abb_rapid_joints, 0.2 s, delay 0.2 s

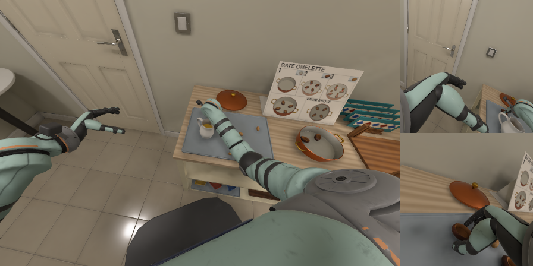R joints 34 12 -4 75 9 -97 118, 596 -306 22, 29 9 -95, 31 -95 0, 24, tips 13 14 104, 12 65 105, 6 36 62. L joints 27 52 -18 134 63 -61 110, 452 108 286, 13 -89 -45, -99 -16 3, 81, tips 13 10 103, 18 -89 104, 3 -89 105. Torso joints 268. Base. Camera 116 -26 605, 54 -22 -81, -34 -94 3
T_ROB_R: MoveAbsJ [34.0,12.2,-4.2,75.2,9.0,-96.6,117.7], vmax, fine, tool0;
T_ROB_R: g_MoveTo 24.3;
T_ROB_R: Set_thumb [12.7,13.6,104.3];
T_ROB_R: Set_index [12.5,64.8,105.3];
T_ROB_R: Set_middle [5.6,36.2,62.3];
T_ROB_L: MoveAbsJ [26.7,52.1,-17.9,133.6,63.0,-60.5,110.3], vmax, fine, tool0;
T_ROB_L: g_MoveTo 80.6;
T_ROB_L: Set_thumb [12.7,10.3,103.3];
T_ROB_L: Set_index [17.8,-89.0,104.3];
T_ROB_L: Set_middle [3.4,-89.5,105.3];
Set_torso [268.2];
Set_base [0.0,0.0,0.0];

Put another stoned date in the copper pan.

T_ROB_R: MoveAbsJ [34.1,12.3,-4.2,74.9,9.0,-96.4,117.7], vmax, fine, tool0;
T_ROB_R: g_MoveTo 16.8;
T_ROB_R: Set_thumb [12.7,18.6,104.3];
T_ROB_R: Set_index [12.5,59.8,105.3];
T_ROB_R: Set_middle [5.7,36.3,61.7];
